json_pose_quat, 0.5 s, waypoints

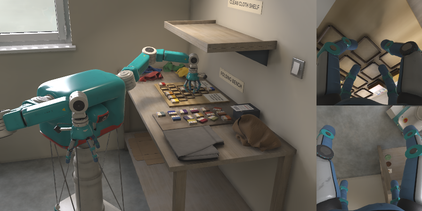R 419 -317 956, 0 1 -100, 0 100 1, 126, tips 0 -73 123, 72 0 123, 0 72 123, -72 0 123. L 191 765 873, 1 0 -100, 82 -57 0, 54, tips 0 34 123, 34 0 123, 0 -33 123, -33 0 123. Base. Camera 1366 -1002 1623, -59 71 -38, 77 64 1
{"right": {"position": [0.419, -0.317, 0.956], "rotation": [0.001, 0.000, 1.000, 0.005], "gripper": 0.126, "thumb": [0.000, -0.073, 0.123], "index": [0.072, 0.000, 0.123], "middle": [0.000, 0.072, 0.123], "ring": [-0.072, 0.000, 0.123]}, "left": {"position": [0.191, 0.765, 0.873], "rotation": [0.000, 0.887, 0.462, 0.003], "gripper": 0.054, "thumb": [0.000, 0.034, 0.123], "index": [0.034, 0.000, 0.123], "middle": [0.000, -0.033, 0.123], "ring": [-0.033, 0.000, 0.123]}, "base": [0.000, 0.000, 0.000]}

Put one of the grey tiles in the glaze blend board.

{"left": {"position": [0.353, 0.656, 0.873], "rotation": [0.001, 0.880, 0.475, 0.003], "index": [0.033, 0.000, 0.123], "middle": [0.000, -0.034, 0.123]}, "base": [0.000, 0.000, 0.001]}
